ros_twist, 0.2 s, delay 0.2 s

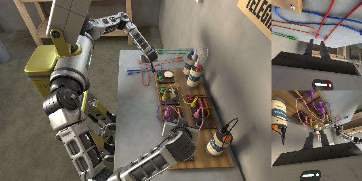R 464 -248 258, 26 70 -67, -94 34 0, 24. L 393 396 53, -6 70 -71, -100 -9 0, 24. Base. Camera 291 -582 845, 1 66 -75, 100 -4 -2

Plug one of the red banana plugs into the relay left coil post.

right_twist: {linear: {x: 0.000, y: 0.000, z: 0.000}, angular: {x: 0.00, y: 0.00, z: 0.00}}
right_gripper: {position: 0.024}
left_twist: {linear: {x: -0.007, y: 0.060, z: -0.064}, angular: {x: 0.00, y: 0.00, z: 0.00}}
left_gripper: {position: 0.024}
cmd_vel: {linear: {x: 0.000, y: 0.000}, angular: {z: 0.00}}
